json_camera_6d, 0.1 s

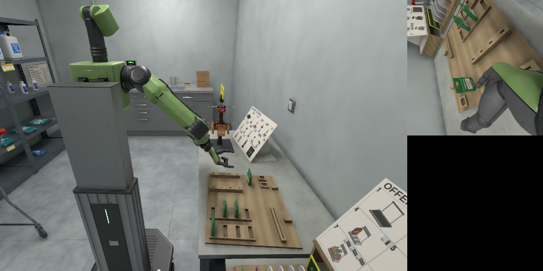R 163 136 1176, 99 12 6, -9 92 -38, 50, tips 15 2 124, 15 91 125, 6 44 74, -10 40 66. Base. Camera 1579, 1 -91 -42
{"arm": {"position": [0.163, 0.136, 1.176], "rotation": [0.103, -0.372, -0.923, -0.087, 0.921, -0.381], "gripper": 0.050, "thumb": [0.015, 0.002, 0.124], "index": [0.015, 0.091, 0.125], "middle": [0.006, 0.044, 0.074], "ring": [-0.010, 0.040, 0.066]}, "base": [0.000, 0.000, 0.000]}

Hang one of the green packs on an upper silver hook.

{"arm": {"position": [0.168, 0.148, 1.169], "rotation": [0.173, -0.482, -0.859, -0.082, 0.862, -0.500], "gripper": 0.050, "thumb": [0.015, 0.002, 0.124], "index": [0.015, 0.092, 0.125], "middle": [0.006, 0.044, 0.074], "ring": [-0.010, 0.040, 0.065]}, "base": [0.000, 0.000, 0.000]}
